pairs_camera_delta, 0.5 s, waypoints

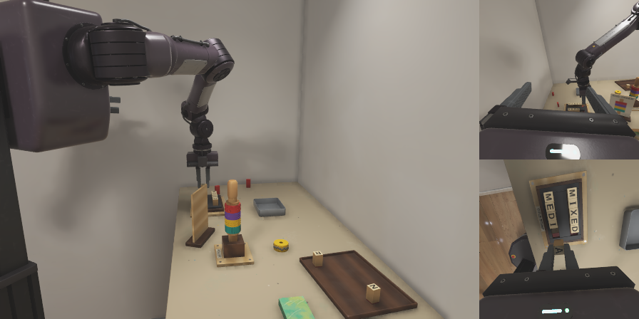R -132 92 1205, 1 97 22, 100 -3 8, 19. L -440 -195 1172, 95 0 30, 27 44 -85, 110. Base. Camera 475, 0 -97 -23

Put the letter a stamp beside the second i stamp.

R: position x=-11 y=+34 z=+18 rotation rx=+0.1 ry=-3.2 rz=-0.7 grip=-19 | L: position x=+0 y=+0 z=+0 rotation rx=+0.1 ry=+0.0 rz=+0.0 | base forward=+0 left=+0 turn_left=+0.0
